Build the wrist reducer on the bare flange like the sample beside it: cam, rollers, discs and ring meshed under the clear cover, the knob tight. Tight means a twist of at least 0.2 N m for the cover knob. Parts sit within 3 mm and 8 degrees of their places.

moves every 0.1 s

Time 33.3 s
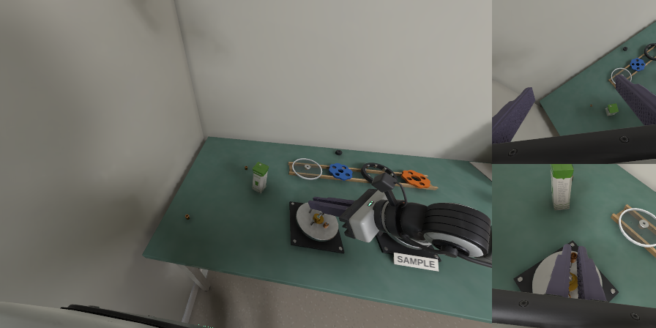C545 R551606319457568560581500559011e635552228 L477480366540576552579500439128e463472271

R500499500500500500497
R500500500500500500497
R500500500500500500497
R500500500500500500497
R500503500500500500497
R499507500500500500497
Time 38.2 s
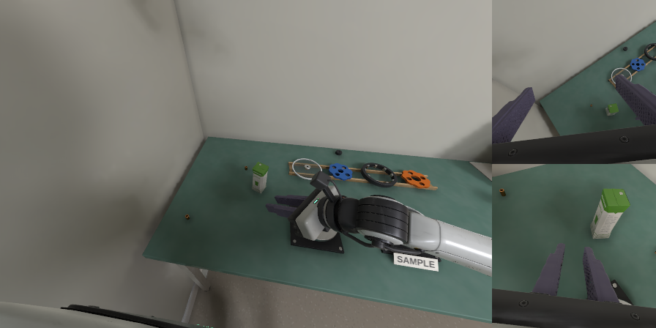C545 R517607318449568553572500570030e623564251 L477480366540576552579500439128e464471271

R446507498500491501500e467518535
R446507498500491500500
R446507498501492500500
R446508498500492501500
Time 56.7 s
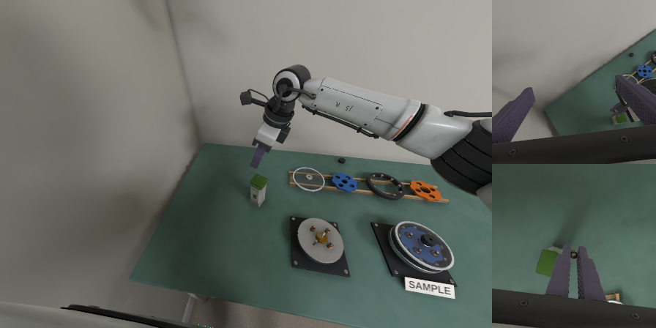C545 R509592344476596511536499593011e581535290 L477480366540576552579500439128e463472271

R533492455498480500500
R533500454498479500500
R533505454498479500500
R533510454499479500500
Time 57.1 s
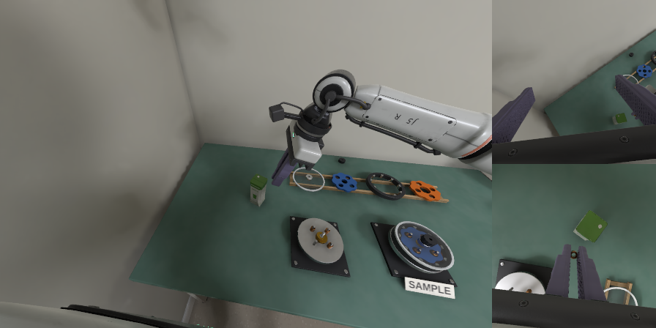C545 R524592325474596502507499600011e600537282 L477480366540576552579500439128e463472271

R533513455499479500500
R532516455499480499500
R532518456499480499500
R531521457498481500500
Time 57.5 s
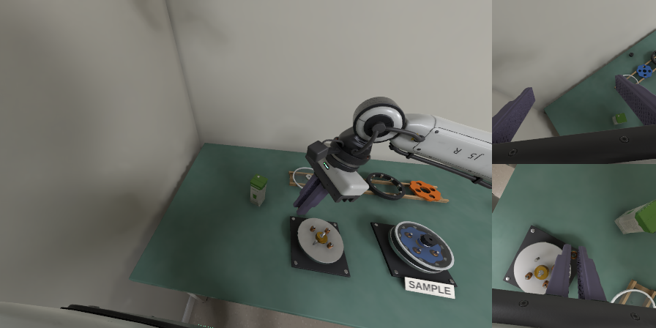C545 R538599306475597495477499597011e616541269 L477480366540576552579500439128e463472271

R530522459498484500500
R524519467499490500500
R517515477499495500500
R509509488499498499500
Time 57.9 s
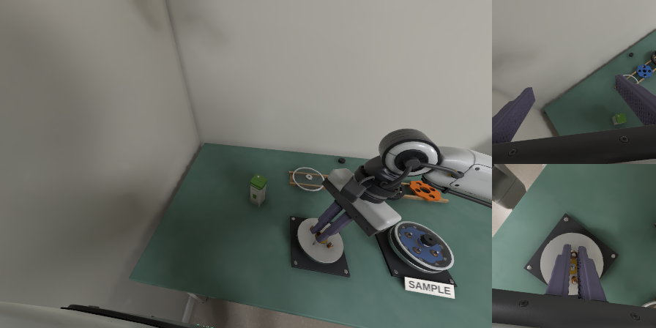C544 R547606293475596491464500593011e625544257 L477480366540576552579500439128e463472271

R503503496
hold
hold
R499505500
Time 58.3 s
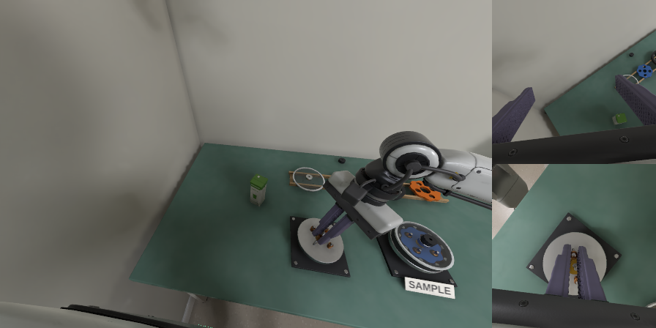C545 R547607293476597491464500593011e625545256 L477480366540576552579500439128e463472271

R497509499
R497508499
R498504500
R500502500
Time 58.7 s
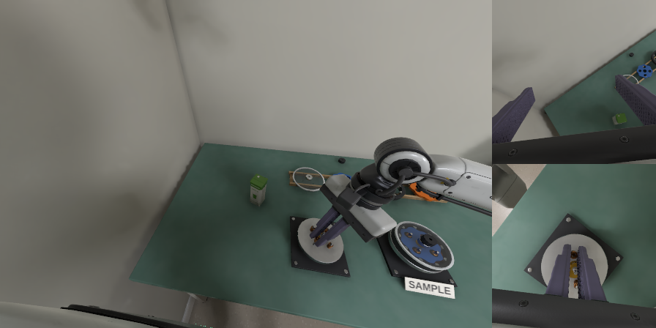C545 R546609293476597490464500593011e625546257 L477480366540576552579500439128e463472271

R501501500
R502501500
R501501501
R500501501
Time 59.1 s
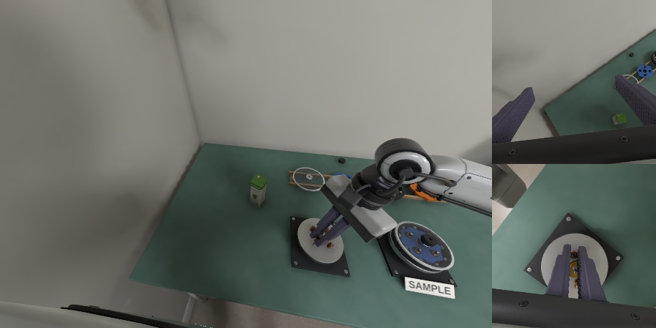C545 R547610293476597490464500593011e625546256 L477480366540576552579500439128e463472271

R499501501
R500501500
R500502500
hold
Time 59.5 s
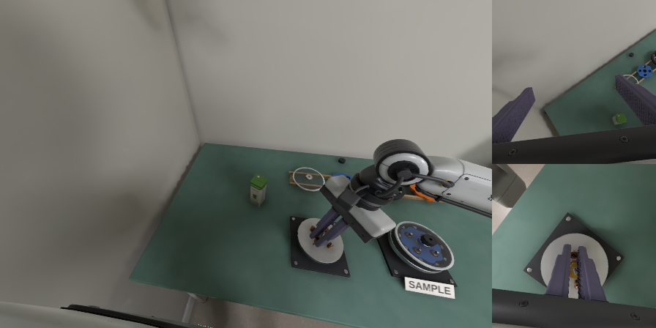C545 R547611293476597491464500593011e625546257 L477480366540576552579500439128e463472271

hold
hold
R500505500
R500510500
R500513500
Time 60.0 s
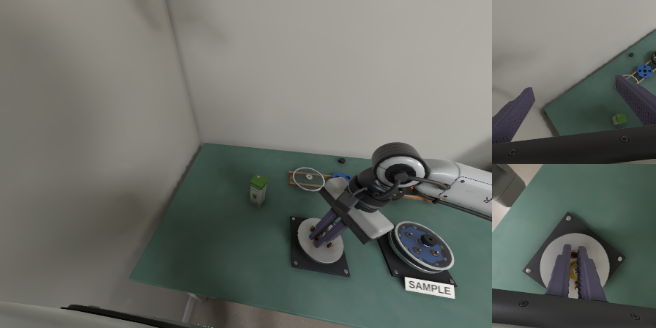C545 R547613293476597490464501593011e625547256 L477480366540576552579500439128e463472271

R500512500
R500507500
hold
hold
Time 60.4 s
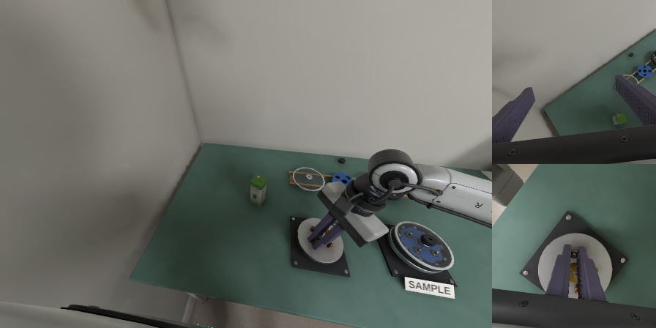C545 R547616293476597491464500593011e625549256 L477480366540576552579500439128e463472271

hold
R500501500500500500510
R500501500500500500506
hold
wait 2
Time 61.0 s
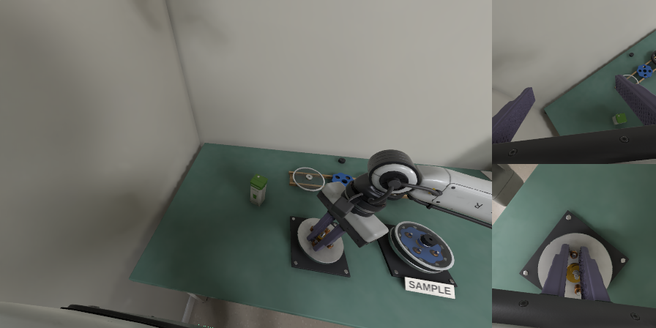C545 R547616292476597490464500593017e625549256 L477480366540576552579500439128e463472271

hold
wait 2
R500487500e501491501
R503475501500501500540
R515474506500505500540
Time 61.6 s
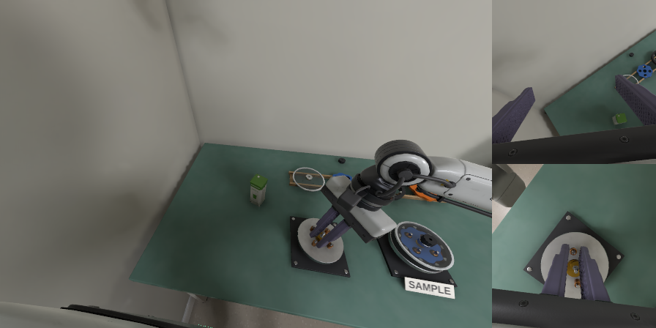C545 R548609293476597491466500594017e625546256 L477480366540576552579500439128e463472271

R528481512500510500540
R535490516500519500540
R536496518500528500540
R533499516499533500540
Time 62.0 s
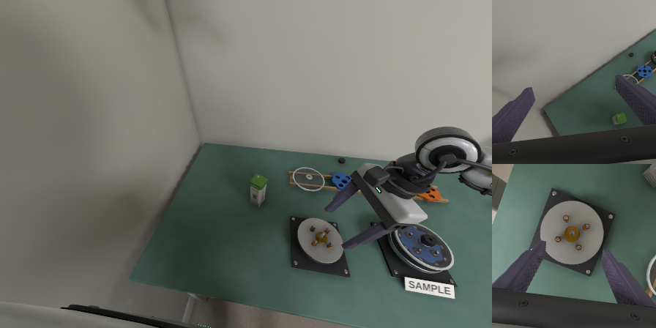C545 R563605300474597499498500600098e630543247 L477480366540576552579500439128e463472271

R530501515500533500521
R529501514500533500500
R528501514500533500500
R529501514500533499500
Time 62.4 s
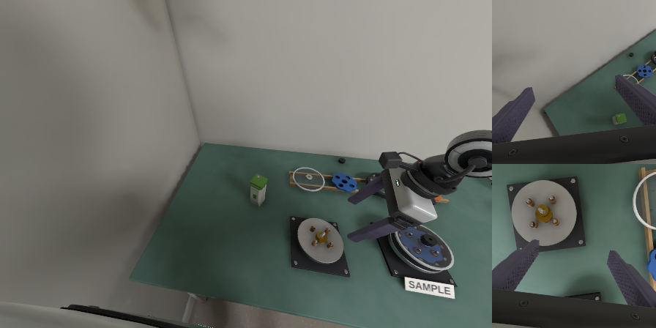C545 R575606306477597511547501588108e634542238 L477480366540576552579500439128e463472271

R529502513500533499500e504495487
R529502513500533500500
R529501513501532500500
R529502513500532500500
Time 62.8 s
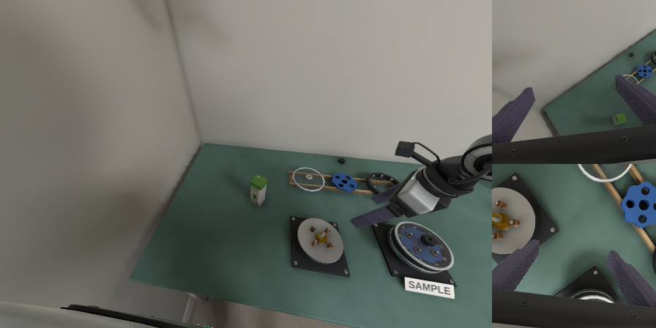C545 R588606312485597521583501555108e635541233 L477480366540576552579500439128e463472271

R530502513500533500500
R530503512500533499500
R530503511500533499500
R529502512500533500500
